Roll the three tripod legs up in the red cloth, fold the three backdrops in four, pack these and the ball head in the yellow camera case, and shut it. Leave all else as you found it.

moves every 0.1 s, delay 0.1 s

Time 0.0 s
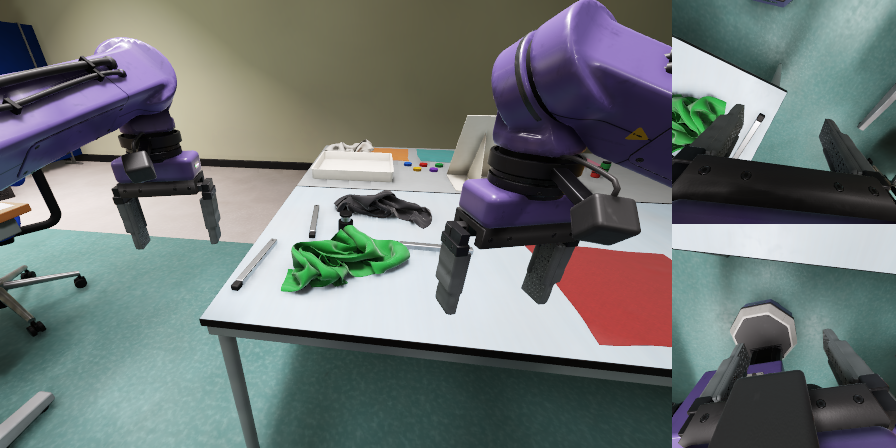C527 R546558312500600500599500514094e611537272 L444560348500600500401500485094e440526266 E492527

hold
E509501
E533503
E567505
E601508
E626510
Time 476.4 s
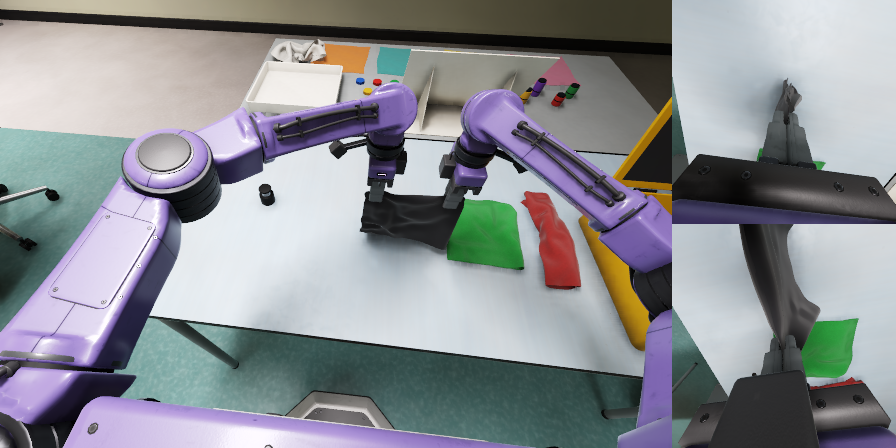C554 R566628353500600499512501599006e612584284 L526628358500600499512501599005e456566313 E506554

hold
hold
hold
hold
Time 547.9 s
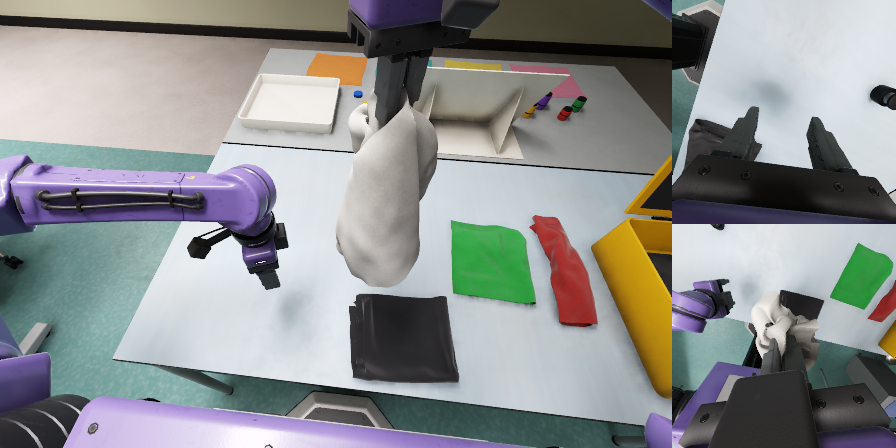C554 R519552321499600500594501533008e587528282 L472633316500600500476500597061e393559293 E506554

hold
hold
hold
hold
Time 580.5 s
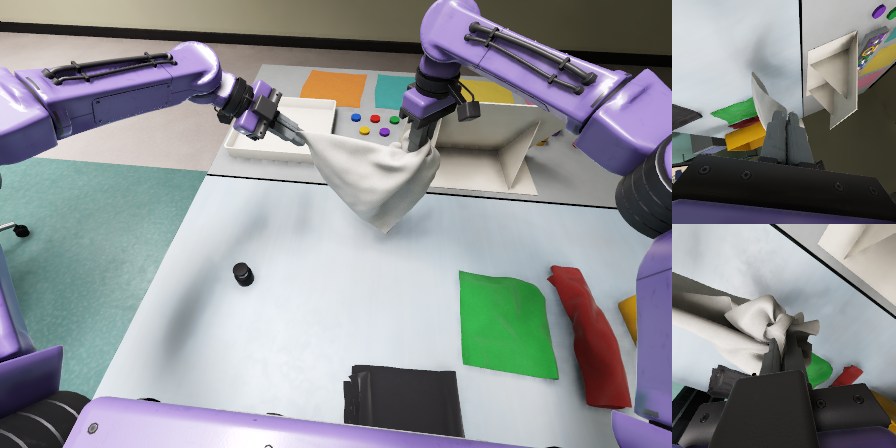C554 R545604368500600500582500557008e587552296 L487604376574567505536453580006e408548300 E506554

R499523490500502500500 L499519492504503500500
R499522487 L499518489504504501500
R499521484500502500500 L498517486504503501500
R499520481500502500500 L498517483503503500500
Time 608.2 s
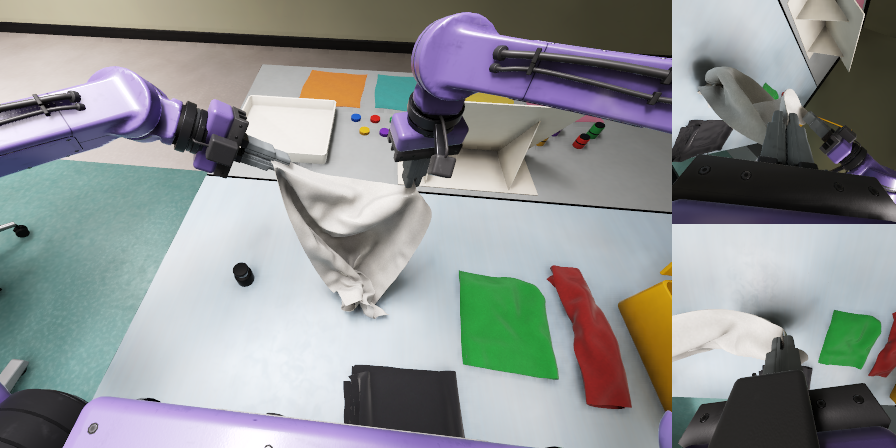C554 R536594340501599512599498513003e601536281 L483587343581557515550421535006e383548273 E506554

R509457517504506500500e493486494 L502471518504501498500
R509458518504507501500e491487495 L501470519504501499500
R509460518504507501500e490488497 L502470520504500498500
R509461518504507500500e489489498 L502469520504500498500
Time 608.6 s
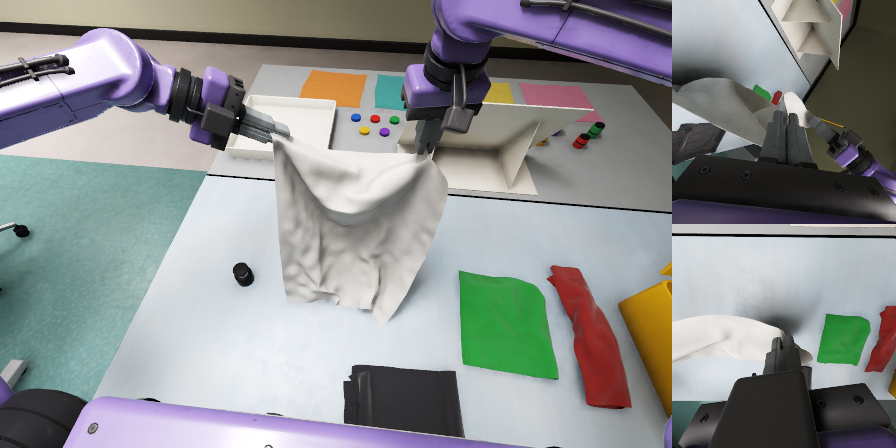C554 R539581345501599516600497507003e599532279 L484579349582555516549419532006e385545276 E506554

R509462519505507500500 L502468522505500498500
R509463521506507501500 L502467523505501498500
R508467521507507501500 L502467524506501499500
R508470521507507501500 L502468523506501499500
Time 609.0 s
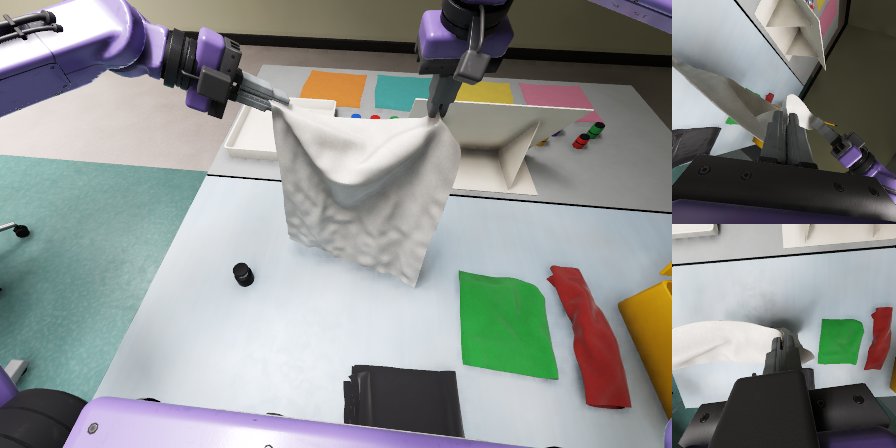C554 R542567352502598521600498498003e596528278 L484568356583553518547416527006e389542279 E506554

R507475519506506500500 L502473521505500499500
R506480516505505500500 L501477518504500499500
R504486512504503500500 L500483513503500499500
R502491508503502501500 L500488509
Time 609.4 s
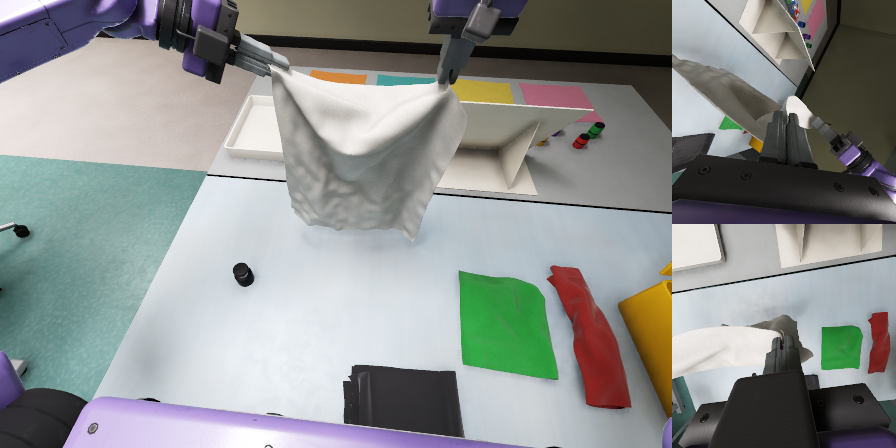C554 R545558358503596527600499491003e592526278 L485558363584551520547414522006e393540282 E506554

R501495504
hold
hold
R500499500
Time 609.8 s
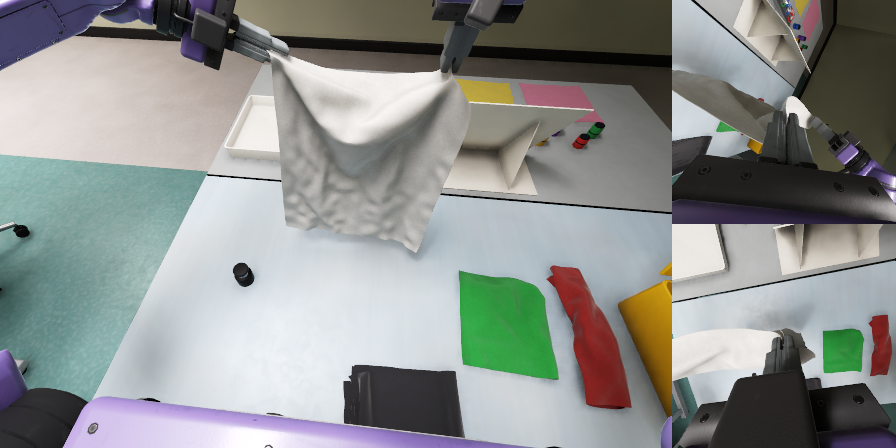C554 R545556360503595530599500490003e591526278 L485555366584550521546414521006e395539284 E506554

hold
hold
hold
hold
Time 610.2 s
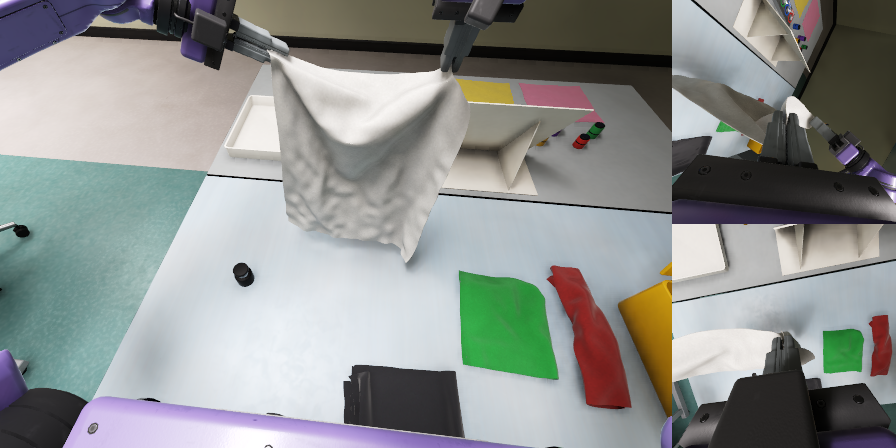C554 R545556360503595530599500490003e591526278 L485555366584550521546414521006e395539284 E506554

hold
hold
hold
hold
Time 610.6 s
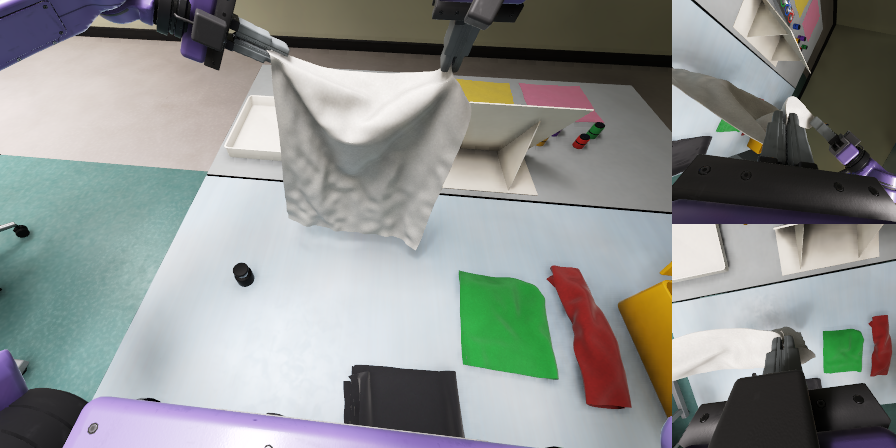C554 R545556360503595530599500490003e591526278 L485555366584550521546414521006e395539284 E506554

hold
hold
hold
hold
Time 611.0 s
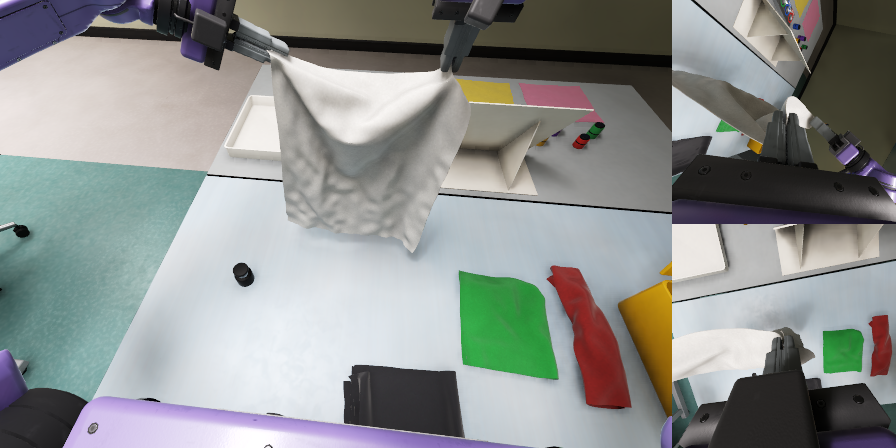C554 R545556360503595530599500490003e591526278 L485555366584550521546414521006e394539284 E506554

hold
hold
hold
hold
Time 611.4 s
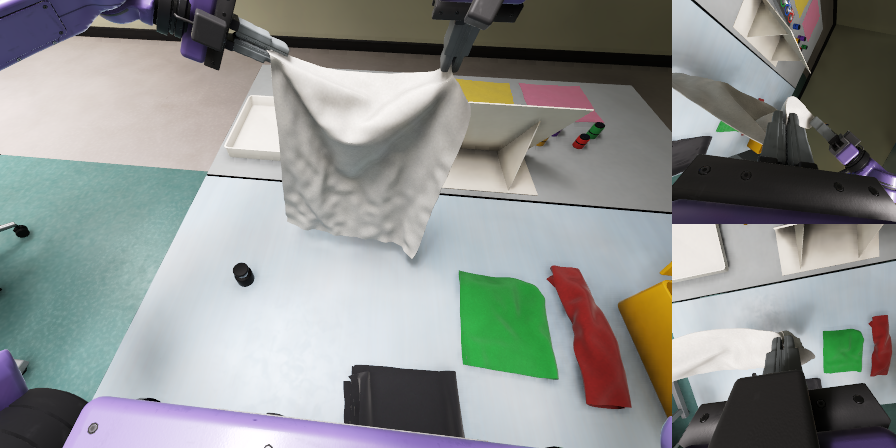C554 R545556360503595530599500490003e591526278 L485555366584550521546414521006e395539284 E506554

hold
hold
hold
hold
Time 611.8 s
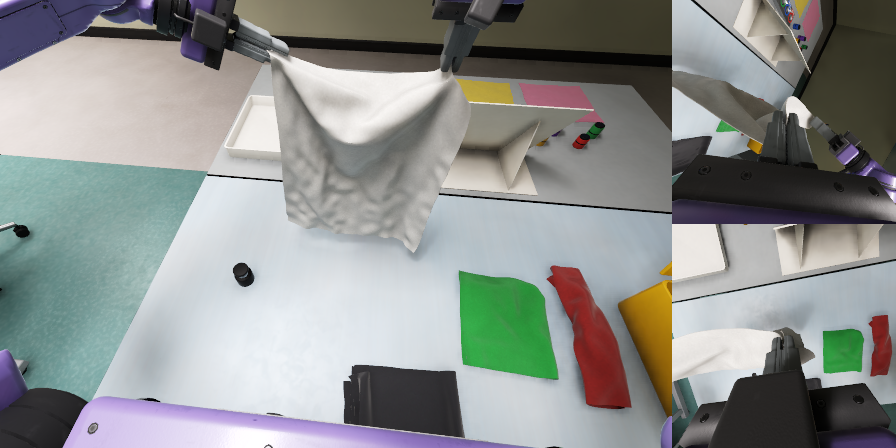C554 R545556360503595530599500490003e591526278 L485555366584550521546414521006e395539284 E506554

hold
hold
hold
hold
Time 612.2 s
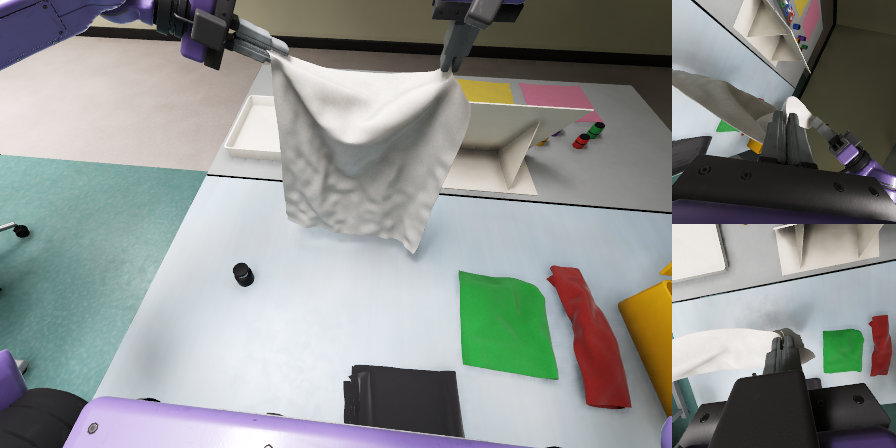C554 R545556360503595530599500490003e591526278 L485555366584550521546414521006e395539284 E506554

hold
hold
hold
hold
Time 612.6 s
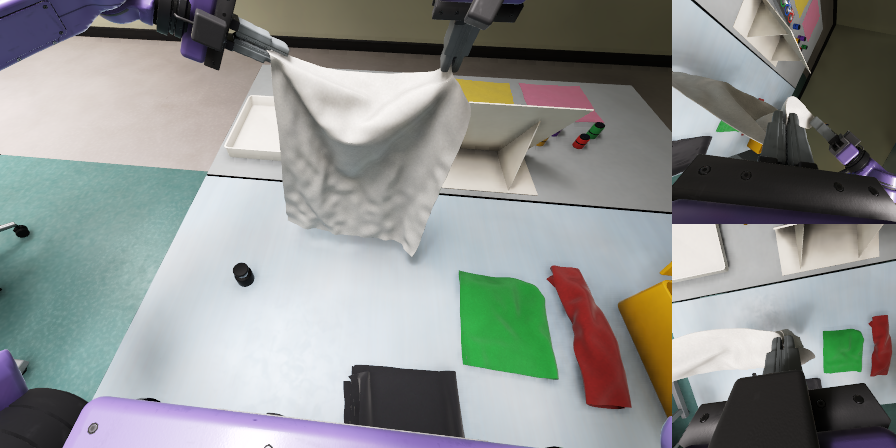C554 R545556360503595530599500490003e591526278 L485555366584550521546414521006e395539284 E506554

hold
hold
hold
hold
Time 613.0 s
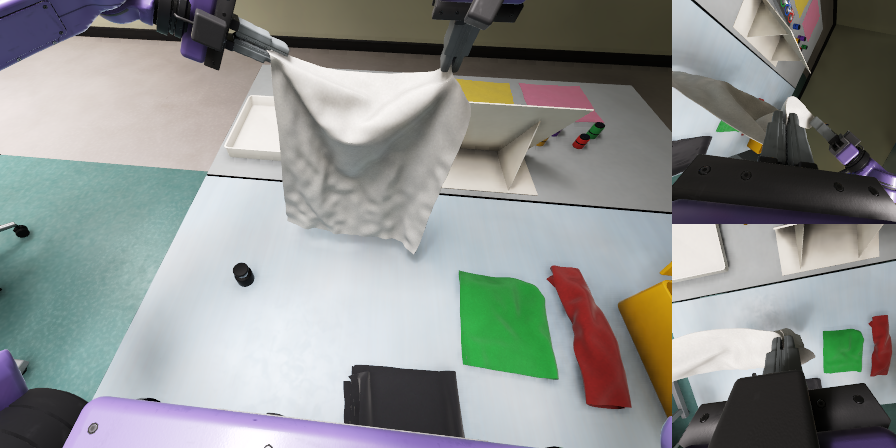C554 R545556360503595530599500490003e591526278 L485555366584550521546414521006e395539284 E506554

hold
R501500500
R503500500
R505500499e504503500 L499500500
R507500499e505503500
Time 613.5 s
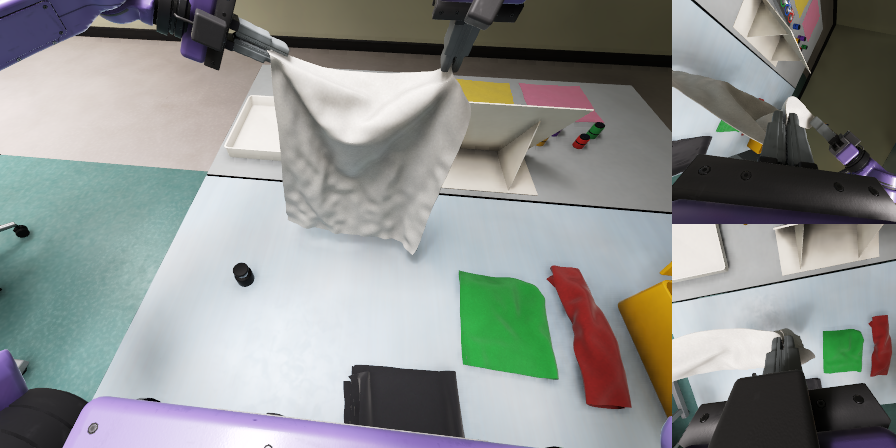C554 R545556360503595530599500490003e591526278 L485555366584550521546414521006e395539284 E506554

R508500499e506503499 L498499500
R508500499e506502498
R507500499 L498499500
R507500499
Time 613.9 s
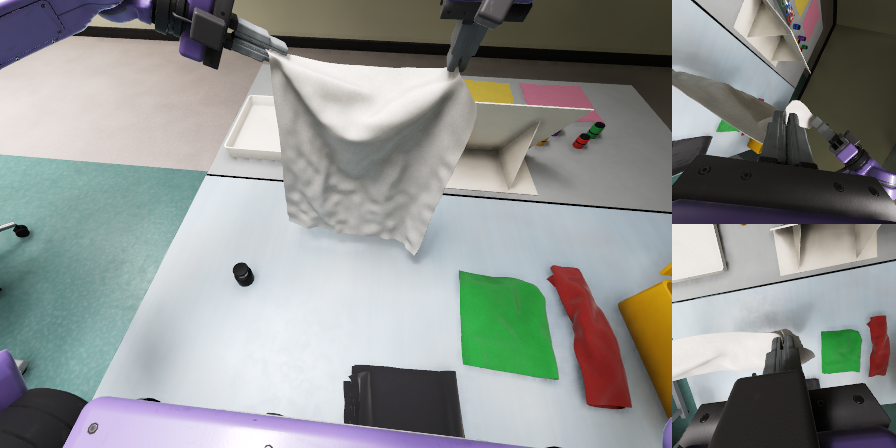C554 R548556360503595530599500490003e593526278 L484555366584550521546414521006e394539283 E506554

R507500499 L498500500
R508500499
R508499499 L499500500
R508499499 L499500500
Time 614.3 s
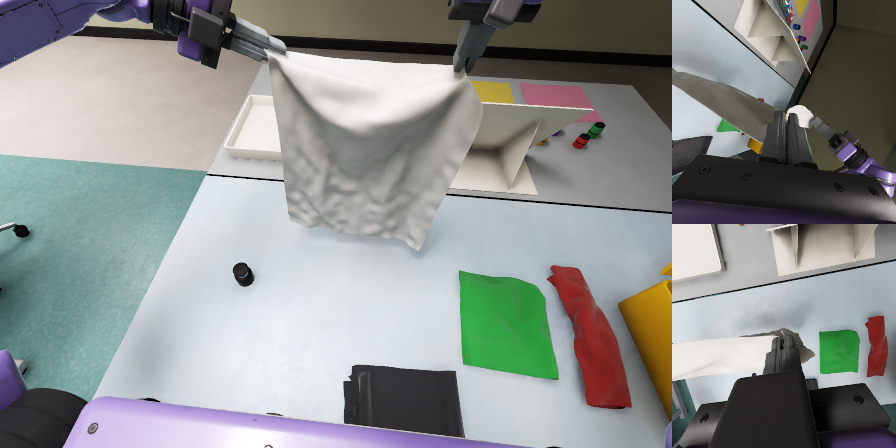C554 R550556360503595530599500490003e595527277 L484555366584550521546414521006e394539283 E506554

R507499499
R507500499 L498500500
R507500499
R508500499 L498499500
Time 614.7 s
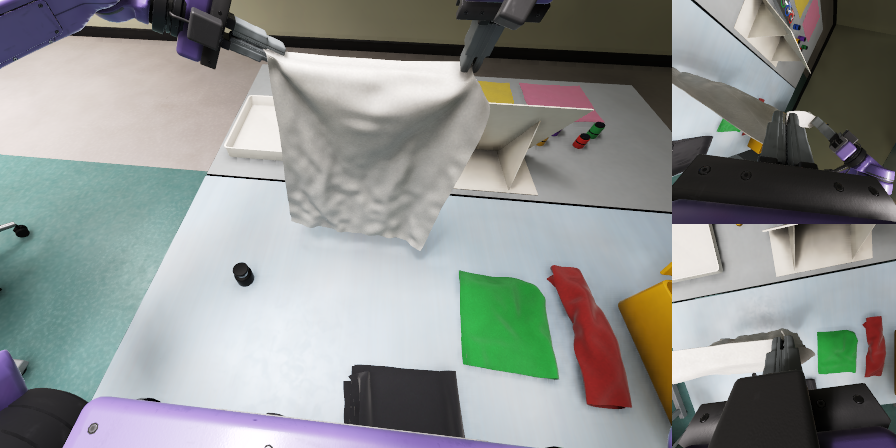C554 R552556359503595530599500490003e596527276 L484555366584550521546414521006e394539283 E506554

R508500499 L498499500
R500500500 L500500500
L500500500
hold
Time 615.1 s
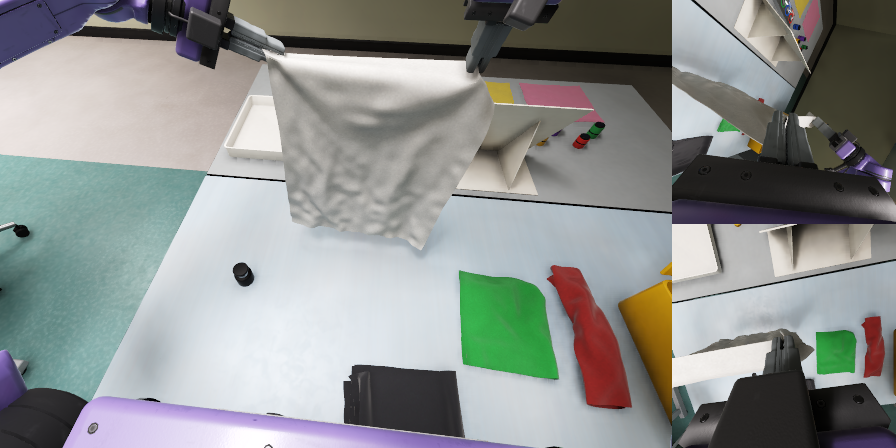C554 R554556359502595530599501490003e597527276 L483555366584550521546414521006e394539283 E506554

hold
hold
hold
hold
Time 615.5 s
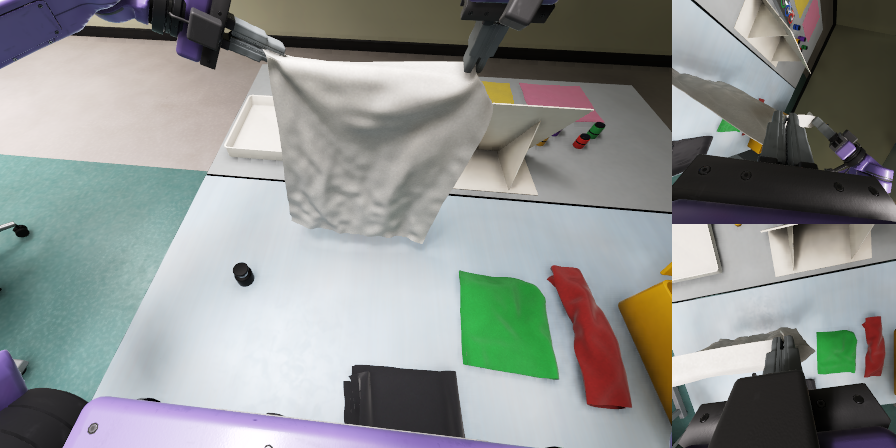C554 R553556359503595530599501490003e597527276 L483555366584550521546414521006e394539283 E506554

hold
hold
hold
hold
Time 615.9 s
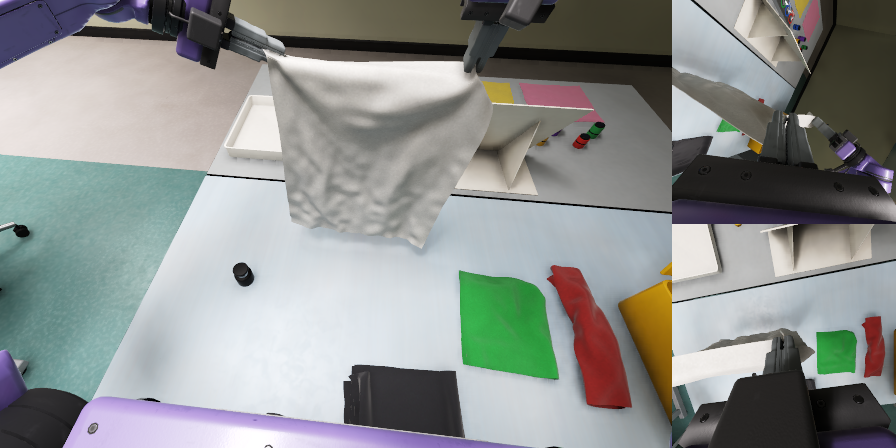C554 R553556359503595530599500490003e597527276 L483555366584550521546414521006e394539283 E506554

hold
hold
hold
hold
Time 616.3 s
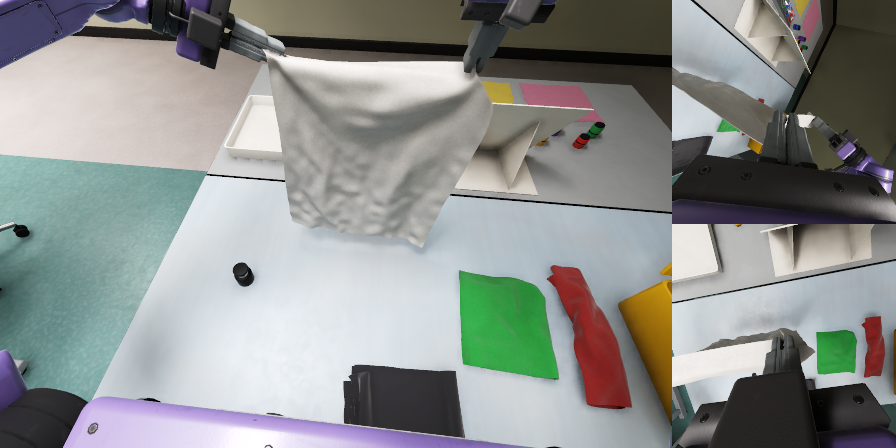C554 R553556359503595530599500490003e597527276 L483555366584550521546414521006e394539283 E506554

hold
hold
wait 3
R501499502 L500499502
R501499505501500499500 L501499505
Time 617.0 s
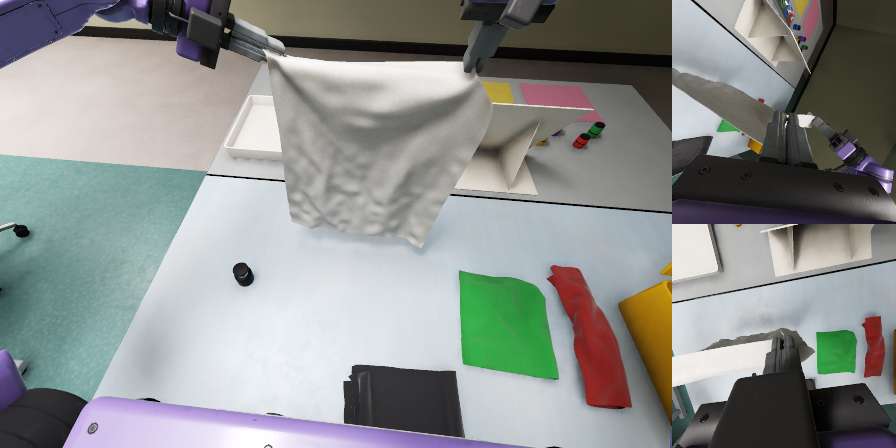C554 R553556359503595530599500490003e597527276 L483555366584550521546414521006e394539283 E506554

R502500511 L502500511
R502500517502500499500 L502500517
R503501523502500499500 L503500524
R503501529503500499500 L504501530501499500500
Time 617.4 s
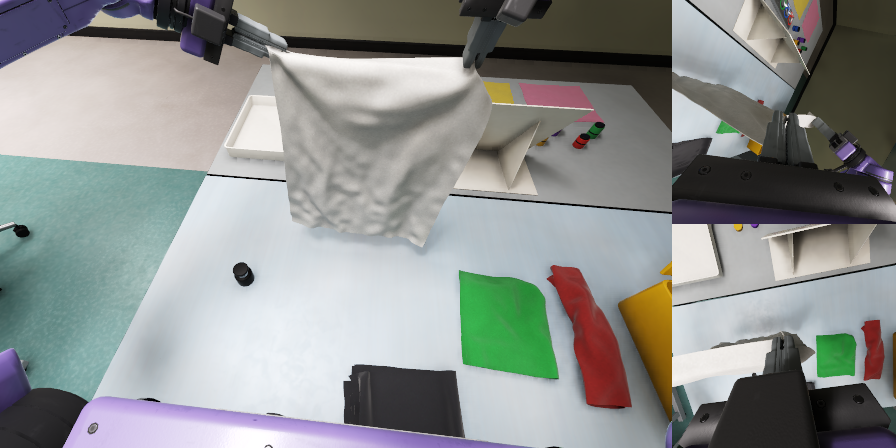C554 R554555363503595531599500490003e595527277 L484555370584550521546414521006e396539285 E506554

R504502533504500499500 L504502533
R504502534505500499500e484511517 L505503535
R504503533505500500500e485512517 L504503534
R504503532505500500500e485512516 L504503532500499500500
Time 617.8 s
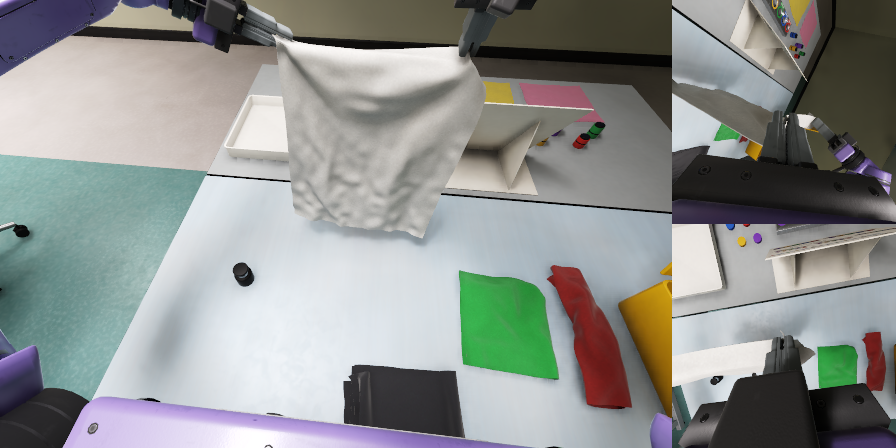C554 R555556373504594535599499490003e590529282 L485556380584550522546414521006e403539292 E506554

R503504529505500500500e485511514 L504505529500498500500
R503505527505500499500 L503505526
R502506523505500499500 L503506523
R502506520505500499500 L502506520
